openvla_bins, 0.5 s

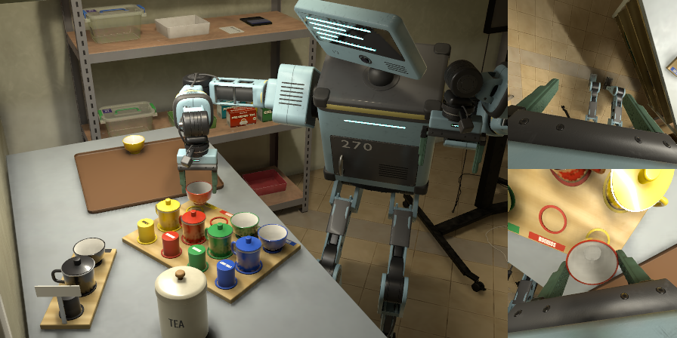R -161 58 1627, 0 88 47, -100 -1 2, 78. L 459 -13 1306, 0 89 46, -94 -15 29, 110. Base. Camera 1654, 0 -89 -46

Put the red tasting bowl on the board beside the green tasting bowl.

170 155 83 128 128 128 159 128 128 128 128 128 128 255 128 128 128
